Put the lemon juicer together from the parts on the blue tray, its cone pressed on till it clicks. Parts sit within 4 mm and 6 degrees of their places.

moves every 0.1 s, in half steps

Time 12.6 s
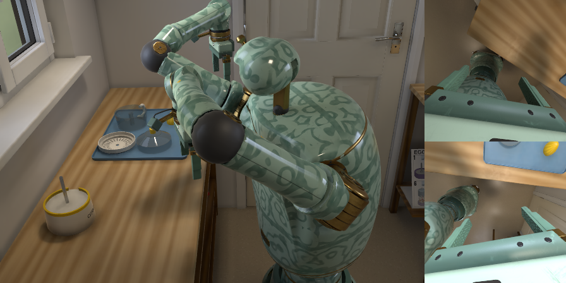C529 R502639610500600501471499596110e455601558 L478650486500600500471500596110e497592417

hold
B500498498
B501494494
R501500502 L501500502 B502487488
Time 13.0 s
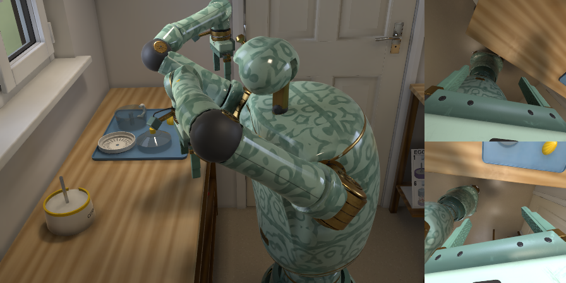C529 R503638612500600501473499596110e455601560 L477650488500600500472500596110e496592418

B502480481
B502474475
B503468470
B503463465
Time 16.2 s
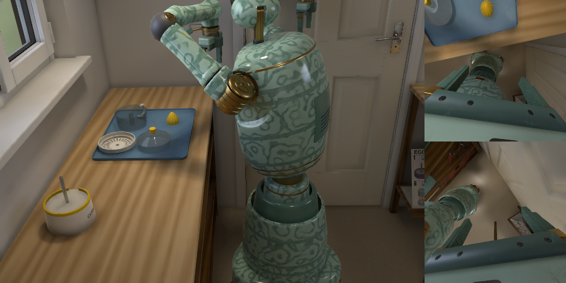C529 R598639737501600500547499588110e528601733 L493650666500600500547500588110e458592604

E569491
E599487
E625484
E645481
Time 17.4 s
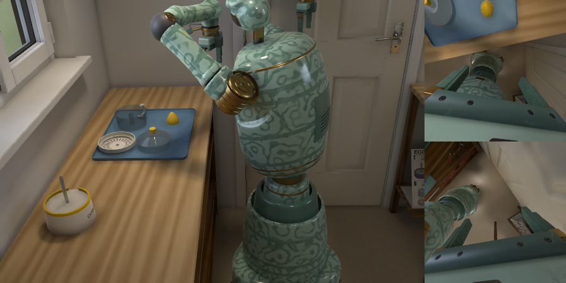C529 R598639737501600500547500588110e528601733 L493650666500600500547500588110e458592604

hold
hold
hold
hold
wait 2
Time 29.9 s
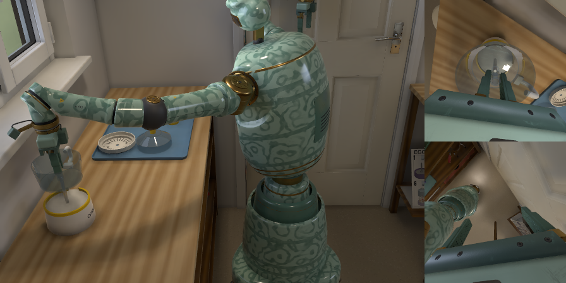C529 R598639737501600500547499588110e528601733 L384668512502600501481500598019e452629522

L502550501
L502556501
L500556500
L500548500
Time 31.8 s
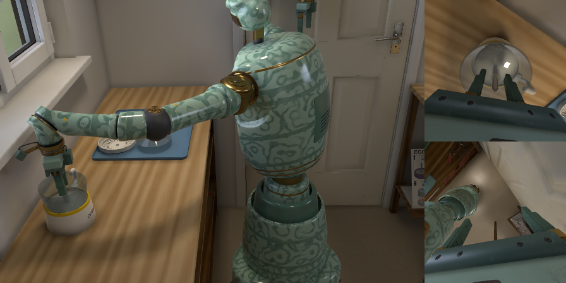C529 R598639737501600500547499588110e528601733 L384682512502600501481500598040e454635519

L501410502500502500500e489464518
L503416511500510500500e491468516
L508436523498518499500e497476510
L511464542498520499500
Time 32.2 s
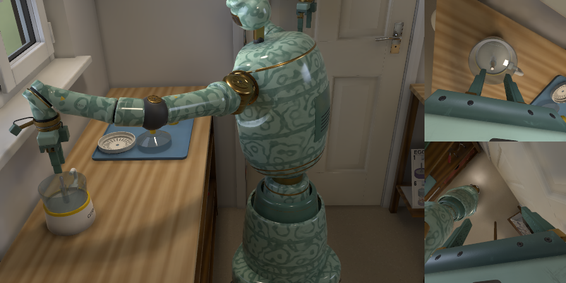C529 R598639737501600500547499588110e528601733 L384665515501600500489500599040e453628521

L516490563500520500500
L519514580500520500500
L522528591500520500488
L523532596502520499500
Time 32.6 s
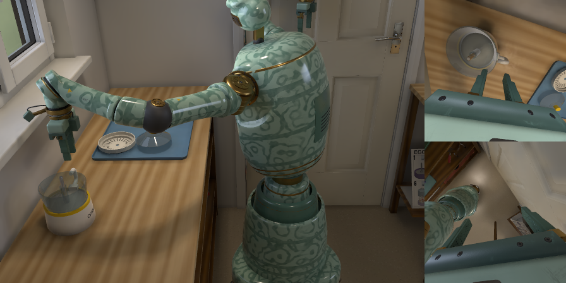C529 R598639737501600500547499588110e528601733 L388666531501600499504501600028e455630518

L523534598502522499500
L523534598502522499500
L525534598502522501500
L525532598502520501500
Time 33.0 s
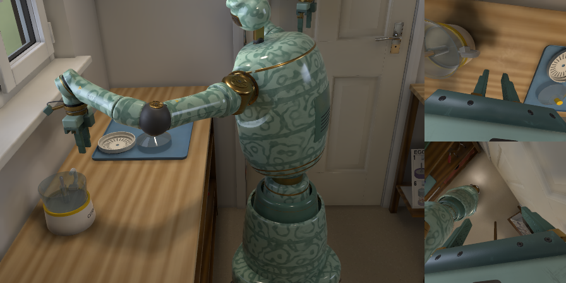C529 R598639737501600500547499588110e528601733 L392673552501600499520501598028e454632519

L523532598502520499500e479496523
L523534598502522499500e478492527
L523534598502522501500
L523532598502522501500
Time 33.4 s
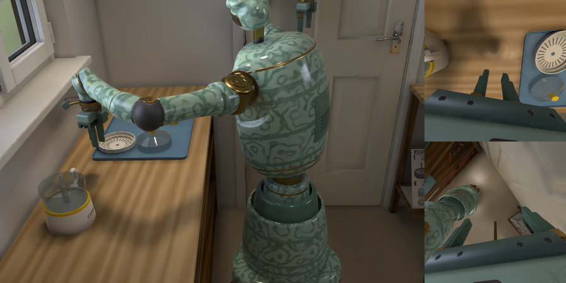C529 R598639737501600500547499588110e528601733 L397680574500600499536501593028e449631525

L523532598502522501500
L523534598502522501500
L525532598502520501500
L523530598502520501500
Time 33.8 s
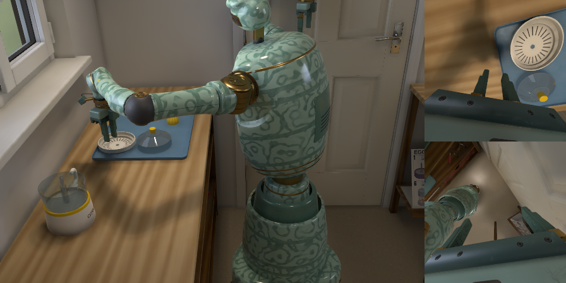C529 R598639737501600500547499588110e528601733 L402687595500600499550501586028e442631536

L523532596502522501500
L523532596502522499500
L523532596502520501500
L522530593502520501500
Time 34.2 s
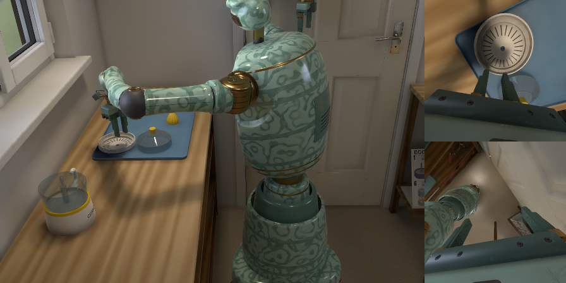C529 R598639737501600500547499588110e528601733 L406695616500600500563500577028e436634551

L521528589502520501500
L518522571500516500500
L513516551500512500500e493502546
L508510531502508501500
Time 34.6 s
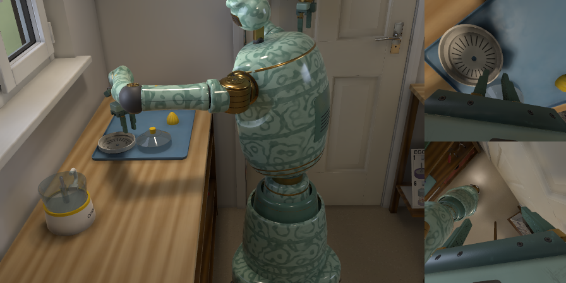C529 R598639737501600500547499588110e528601733 L410700632501600499573500569028e433636565

L503504518
L502500507
hold
hold
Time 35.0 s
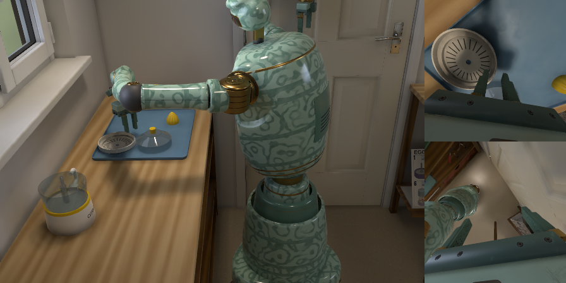C529 R598639737501600500547499588110e528601733 L410701635500600500574500568028e433636567

hold
hold
L500514500
L499528502
L499530502
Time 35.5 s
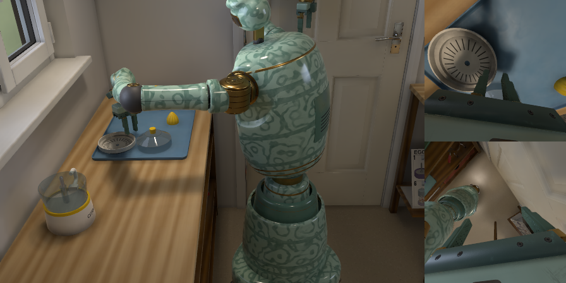C529 R598639737501600500547500588110e528601733 L410704635500600500574500568028e433638568

L500524500499502502500
L502516501
L502508501
L501504498
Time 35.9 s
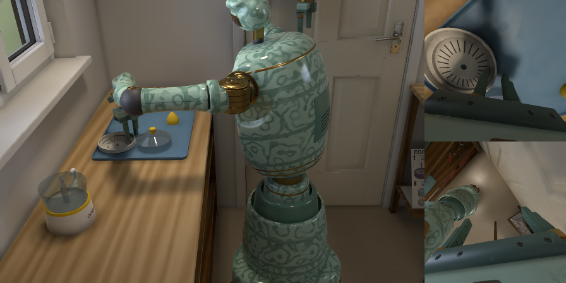C529 R598639737501600500547500588110e528601733 L410708635500600500574500567028e433640568

hold
hold
hold
L500498500500500500493
hold
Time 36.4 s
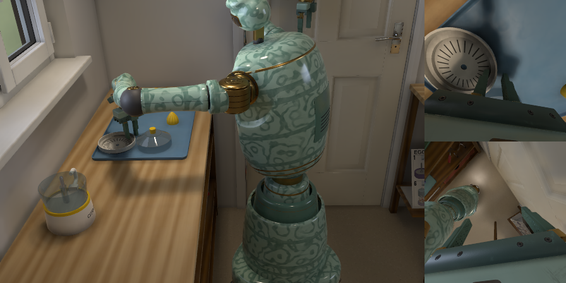C529 R598639737501600500547500588110e528601733 L410708635500600500574500567023e433640568

L500498500500500500493
hold
L502498501500500500494
hold
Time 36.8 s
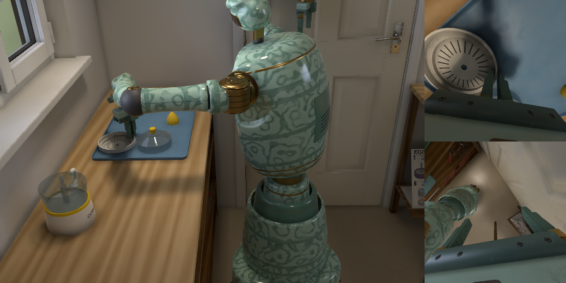C529 R598639737501600500547499588110e528601733 L410708635500600500574500567010e433640568

L502500499500500500497
L501500498
L500500500500500500497
L500498500
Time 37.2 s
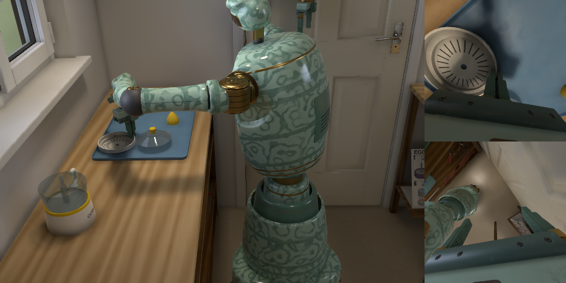C529 R598639737501600500547499588110e528601733 L410708635500600500574500567003e433640568

hold
hold
L501474498
L501446498500500500504
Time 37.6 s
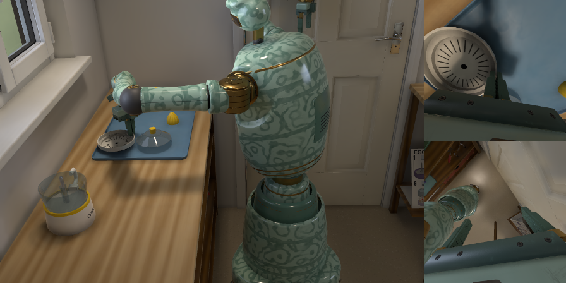C529 R598639737501600500547499588110e528601733 L410704635500600500574500567002e433639568

L502420501
L501406498
L498402491500504500500
L497408481500508500500
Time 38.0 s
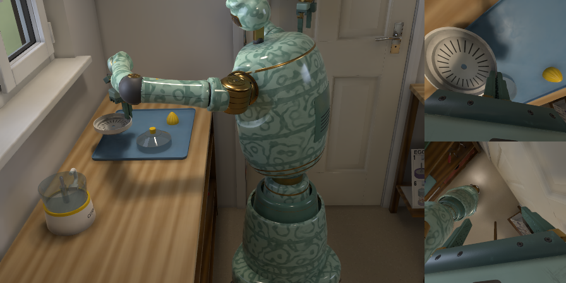C529 R598639737501600500547499588110e528601733 L410684634500600501575500566003e434629566

L493428459500510500500
L489452437498510499500
L484470415498510499500
L482482402500510500500
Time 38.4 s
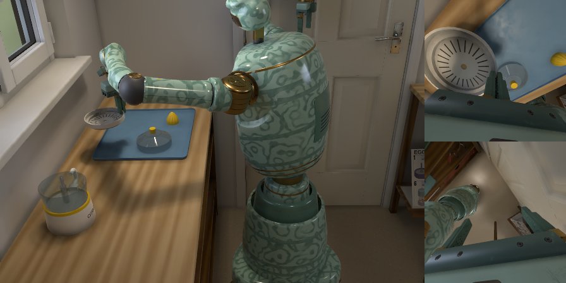C529 R598639737501600500547500588110e528601733 L407675619500600501580500560003e436624555

L483488396500512500500
L482488393498512499500
L481486395498510501500
L481486395498510501500
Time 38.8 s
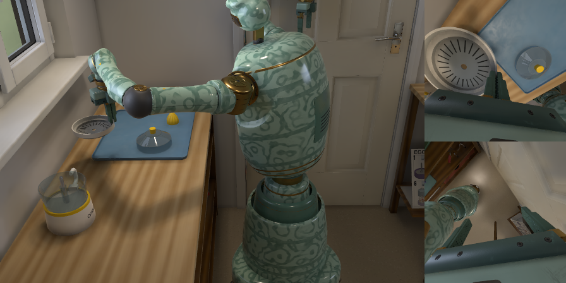C529 R598639737501600500547500588110e528601733 L403672596499600501585500552003e442627538

L481488395498510499500
L479488395500510500500
L479486395499510502500
L481486395498512501500
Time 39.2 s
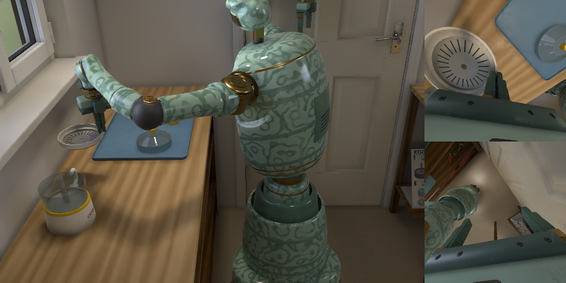C529 R598639737501600500547500588110e528601733 L399669572500600501589500545003e449630525

L481486395498512499500
L481488397498510499500
L481488397498510501500
L481488403498510501500
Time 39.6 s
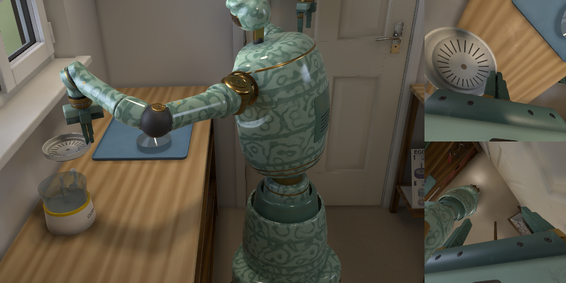C529 R598639737501600500547500588110e528601733 L395667550500600501593500537003e455633518

L485490419499508502500
L489492441499506502500
L493494465
L497498481498502499500
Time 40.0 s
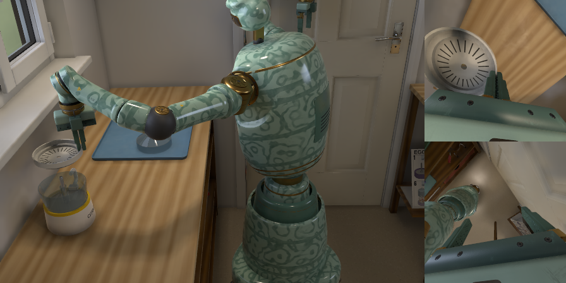C529 R598639737501600500547499588110e528601733 L393666538500600501594500534003e458634516

L498498491
hold
hold
hold
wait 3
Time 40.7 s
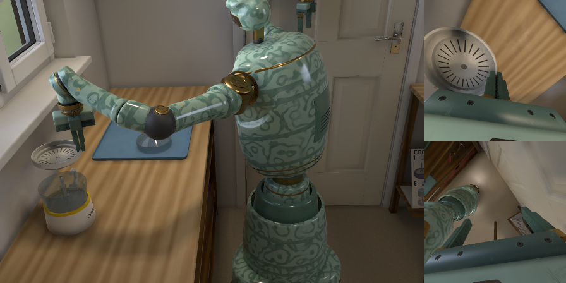C529 R598639737501600500547499588110e528601733 L393666538500600500594500533003e457634516

L508500477
L517500453
L523498434
L525498426
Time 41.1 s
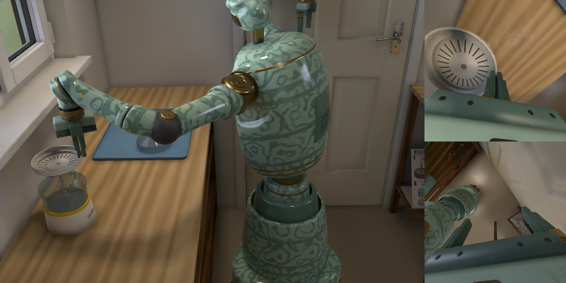C529 R598639737501600500547499588110e528601733 L397666527500600501594500533003e461635512

L523502434498500499500
L516504450
L510506472
L506510487
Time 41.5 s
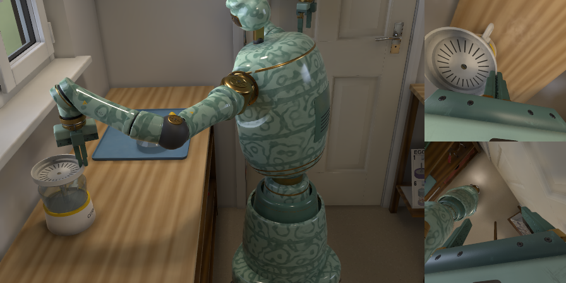C529 R598639737501600500547499588110e528601733 L400667518500600500594500533003e466637508

L501512496
L500514500
L500518500
L502522501
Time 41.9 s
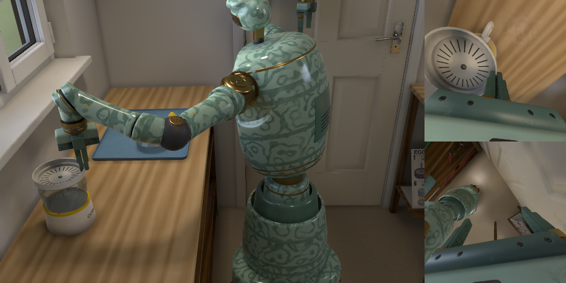C529 R598639737500600500547500588110e528601733 L400671518500600500594500533003e467638508

L500526500
L500524500
L500522500
L500520500
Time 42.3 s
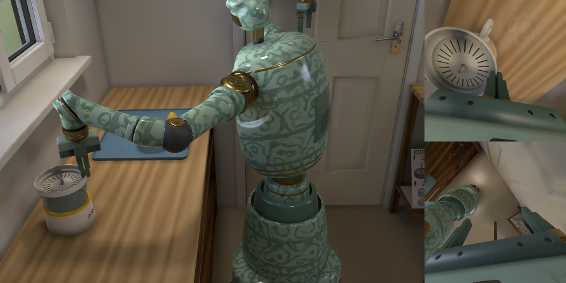C529 R598639737501600500547500588110e528601733 L400676518500600500594500533003e468639507

L500512500
L501504498
hold
hold
L500500500500500500513
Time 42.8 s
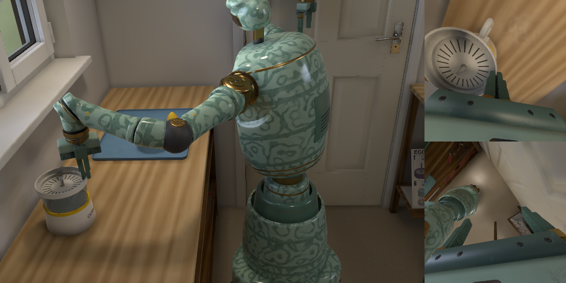C529 R598639737500600500547500588110e528601733 L400677518500600500594500533003e469639507

hold
hold
hold
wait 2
L500474500
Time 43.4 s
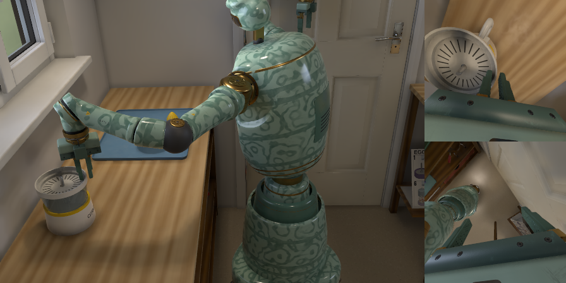C529 R598639737501600500547499588110e528601733 L400678518500600500594500533016e469639507

L501450502
L506440514
L510444530
L519464553
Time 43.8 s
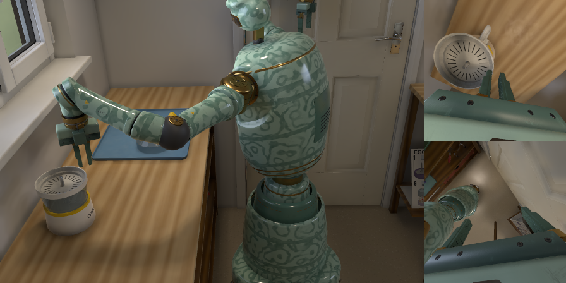C529 R598639737501600500547499588110e528601733 L401666521500600500594500533016e466637508

L525490573500500500540
L530508587500500500540
L532518596501500498538
L532522600
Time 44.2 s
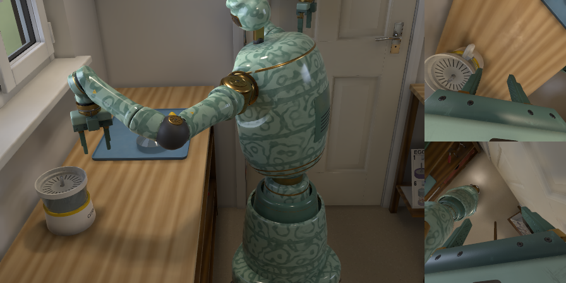C529 R598639737501600500547499588110e528601733 L406666539500600499594501533065e466637509

L534524601
L534522601e480492513
L536522603e476486520
Re501498498 L534522603e470484525
